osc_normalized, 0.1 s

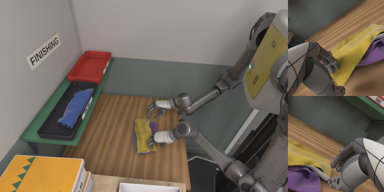R 516 -73 64, 35 18 -92, 92 13 37, 22, tips 15 32 134, 25 70 135, 7 70 135, -11 71 131. L 433 112 47, 9 -5 -99, -96 -26 -8, 40, tips 14 -22 135, 25 -79 136, 7 -78 135, -11 -79 131. Base. Camera 363 647 885, 22 -71 -66, -94 -33 4

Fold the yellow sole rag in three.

[0.000, 0.000, 0.000, 0.000, 0.000, 0.000, 0.56, 0.000, 0.000, 0.000, 0.000, 0.000, 0.000, 0.000, 0.000, 0.000, 0.000, 0.000, 0.000, 0.000, 0.000, -0.020, 0.000, 0.000, 0.000, 0.23, 0.000, 0.000, 0.000, 0.000, 0.000, 0.000, 0.000, 0.000, 0.000, 0.000, 0.000, 0.000, 0.000, 0.000, 0.000]
